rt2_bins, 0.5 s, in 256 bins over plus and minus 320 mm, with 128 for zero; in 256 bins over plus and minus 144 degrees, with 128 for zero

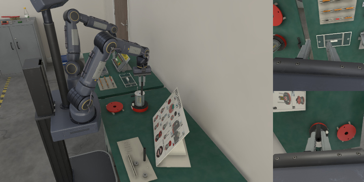R 466 -66 274, -1 -1 -100, -99 14 1, 12. L 381 372 308, 0 0 -100, 20 98 0, 40. Base. Camera 59 -1211 983, 26 81 -53, 95 -31 -1

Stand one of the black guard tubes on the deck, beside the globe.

0 135 148 129 128 128 135 236 128 128 128 128 128 128 162 128 128 128
